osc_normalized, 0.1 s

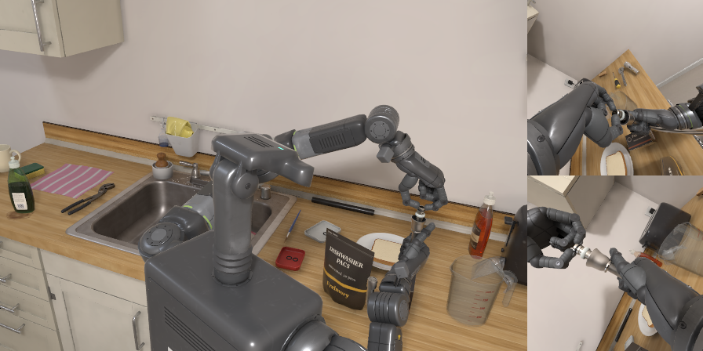R 517 -43 243, 54 79 29, 81 -58 6, 0, tips 63 97 78, 23 43 57, 5 42 52, -12 41 46, -28 38 49. L 496 -93 328, 6 -3 -100, -44 90 -5, 2, tips 17 -35 105, 18 -59 107, 7 -44 67, -10 -42 59, -22 -41 54. Base. Camera -418 -475 865, 64 62 -45, 70 -71 2

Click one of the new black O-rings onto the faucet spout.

[0.000, 0.000, 0.000, 0.000, 0.000, 0.000, 1.00, 0.000, 0.000, 0.000, 0.000, 0.000, 0.000, 0.000, 0.000, 0.000, 0.000, 0.000, 0.000, 0.000, 0.000, 0.000, -0.003, -0.001, 0.011, 0.000, 0.000, 0.000, 1.00, 0.000, 0.000, 0.000, 0.000, 0.000, 0.000, 0.000, 0.000, 0.000, 0.000, 0.000, 0.000, 0.000, 0.000, 0.000, 0.000, 0.000, 0.000]
